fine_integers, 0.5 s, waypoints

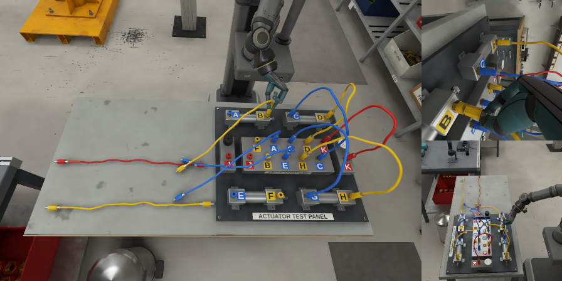R 492 -16 930, 66 -15 -74, 23 97 1, 0, tips 12 31 104, 14 45 106, 6 38 53. Base. Camera 908 -251 1482, -45 4 -89, -2 100 5
49185,-1593,93036,2814,23849,-988,0,1163,3075,10434,1363,4477,10592,557,3792,5300,0,0,0

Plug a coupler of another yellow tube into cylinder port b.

49268,-1649,91423,2803,23965,-1033,0,1587,5444,9380,1962,1800,9200,559,3798,5296,0,9,0
